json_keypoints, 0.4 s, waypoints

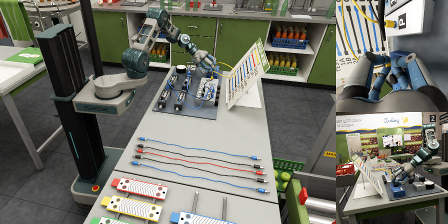R 622 357 918, 76 -21 -62, -27 77 -58, 9, tips 0 -19 156, 9 0 152, 0 9 152, -18 0 155. Base. Camera 572 -1043 1584, -14 80 -59, 99 17 -1
{"arm": {"points": [530.9, 381.8, 992.3, 625.5, 345.6, 926.3, 617.6, 368.2, 909.1], "thumb": [0.0, -19.1, 155.8], "index": [9.3, 0.0, 151.8], "middle": [0.0, 9.4, 151.6], "ring": [-18.2, 0.0, 155.5]}, "base": [0.0, 0.0, 0.000]}

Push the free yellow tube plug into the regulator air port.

{"arm": {"points": [534.5, 381.0, 995.7, 626.4, 345.2, 925.6, 617.4, 368.9, 908.5], "thumb": [0.0, -19.9, 155.6], "index": [10.1, 0.0, 151.6], "middle": [0.0, 10.2, 151.4], "ring": [-19.1, 0.0, 155.2]}}
